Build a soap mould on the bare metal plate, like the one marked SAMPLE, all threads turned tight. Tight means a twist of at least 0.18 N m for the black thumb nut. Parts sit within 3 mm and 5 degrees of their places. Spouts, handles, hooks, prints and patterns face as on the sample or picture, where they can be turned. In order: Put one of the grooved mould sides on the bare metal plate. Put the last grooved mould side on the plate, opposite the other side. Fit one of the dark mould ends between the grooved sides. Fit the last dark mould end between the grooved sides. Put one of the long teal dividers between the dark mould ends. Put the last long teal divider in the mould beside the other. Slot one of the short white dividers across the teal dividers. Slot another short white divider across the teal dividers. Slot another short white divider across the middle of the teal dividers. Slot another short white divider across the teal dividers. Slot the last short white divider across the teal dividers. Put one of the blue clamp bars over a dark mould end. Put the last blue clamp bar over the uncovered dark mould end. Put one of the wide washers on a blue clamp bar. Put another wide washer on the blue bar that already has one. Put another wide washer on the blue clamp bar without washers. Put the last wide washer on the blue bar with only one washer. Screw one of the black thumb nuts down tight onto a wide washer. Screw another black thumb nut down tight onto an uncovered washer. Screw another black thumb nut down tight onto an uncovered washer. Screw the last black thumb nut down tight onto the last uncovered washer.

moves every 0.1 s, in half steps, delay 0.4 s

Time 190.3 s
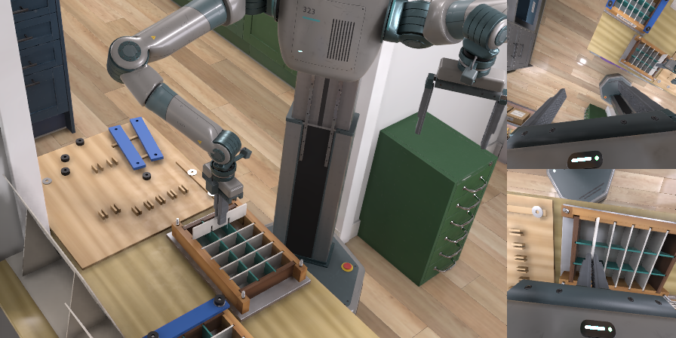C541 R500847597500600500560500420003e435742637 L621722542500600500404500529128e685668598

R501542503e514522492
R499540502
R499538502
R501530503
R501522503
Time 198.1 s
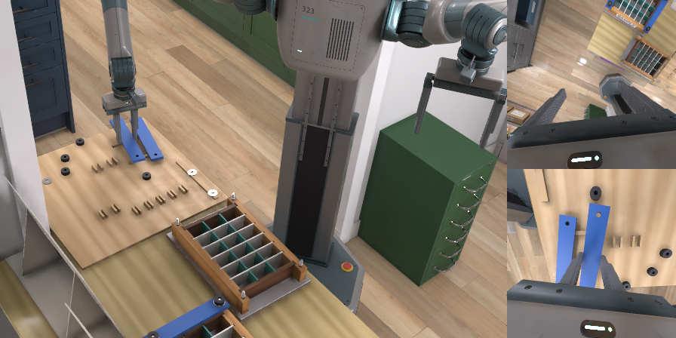C541 R422853691500600500411500455041e415722747 L620722542500600500404500529128e684668598

R614482360500538500500
R615484363500538500500e473552321
R617486364498538499500e485546312
R615486363498538499500e499540304
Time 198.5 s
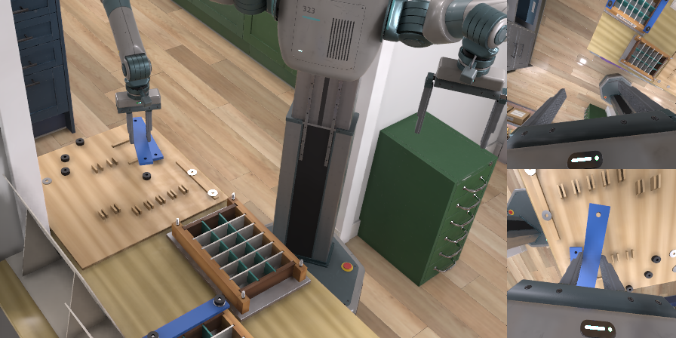C541 R437840672500600500403500475041e413724741 L621722542500600500404500529128e684668597

R615488363498538499500
R616490361498538499500
R616492361498540499500
R616492361498540499500e559538312
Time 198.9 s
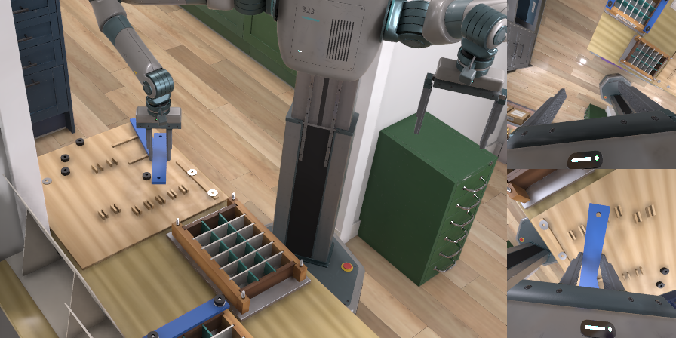C541 R454838650500600500400500495041e408733714 L621722542500600500404500529128e684668598

R616494361498540499500e572534318
R616494361498538499500
R616496361498538499500
R616498361498538499500
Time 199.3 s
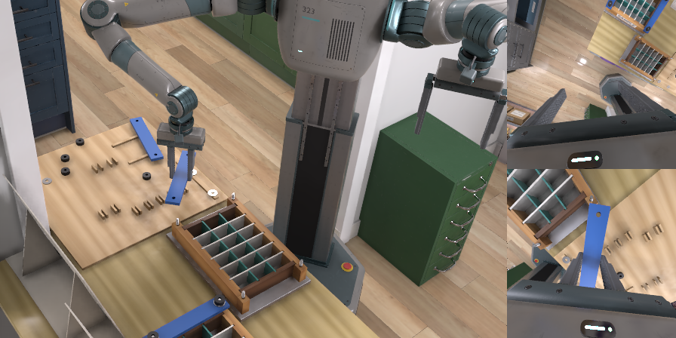C541 R472837628500600500401500517041e411739683 L621722542500600500404500529128e684668598

R615500363498538499500
R615502363498538499500e616526366
R615504363498538499500e622522374
R613504362498538499500
